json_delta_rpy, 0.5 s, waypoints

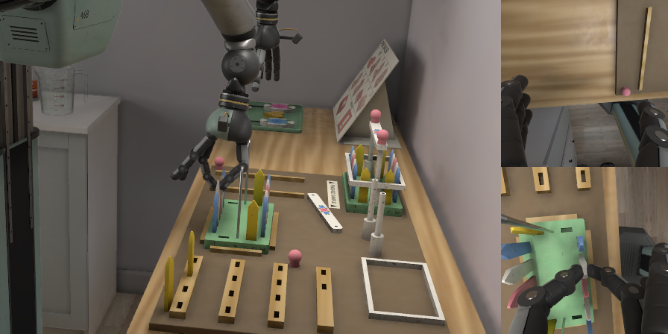R 449 -101 126, -6 -28 -96, -98 -15 10, 0, tips 0 -10 144, 23 86 142, 0 9 146, -23 78 145. L 407 426 228, 0 0 -100, 0 -100 0, 126, tips 0 76 145, 23 -74 147, 0 -74 147, -23 -74 147. Base. Camera 817 -1439 631, -21 92 -32, 97 24 7

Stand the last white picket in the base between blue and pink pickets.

{"right": {"position": {"x": 0.0, "y": 0.0, "z": -8.0}, "thumb": {"thumb_x": 0.0, "thumb_y": 13.1, "thumb_z": -6.7}, "index": {"index_x": 0.0, "index_y": 3.7, "index_z": -2.6}, "middle": {"middle_x": 0.0, "middle_y": -21.4, "middle_z": -11.7}, "ring": {"ring_x": 0.0, "ring_y": 0.1, "ring_z": -0.1}}, "left": {"position": {"x": 0.3, "y": -0.4, "z": 0.2}, "rotation": {"roll": -0.1, "pitch": 0.4, "yaw": 0.0}}, "base": {"forward": -0.6, "left": 0.3, "turn_left": 0.0}}
